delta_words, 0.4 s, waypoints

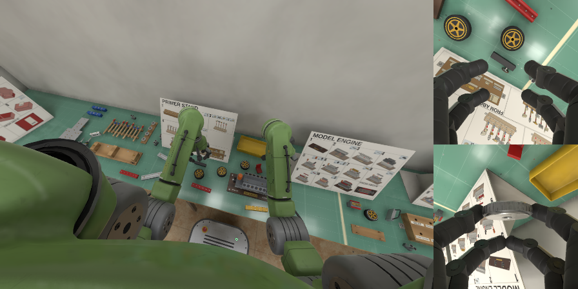R 314 638 324, 48 87 9, -39 12 91, 45, tips 19 -29 147, 18 33 147, -18 6 141, -18 -7 142. L -87 654 337, 0 100 -1, -97 -1 -26, 38, tips 19 27 146, 18 -27 146, -18 -26 146, -18 27 147. Base. Camera 845, 0 85 52, 100 0 0

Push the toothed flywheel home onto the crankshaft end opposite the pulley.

R right 45 down 18 near 23 tipnear 11 cw 21 tipleft 23 close 15t500518495i500475493m500497498r500503499 L right 1 tipaway 0 open 1t500500500i500499500m500499501r500500499 B500500500
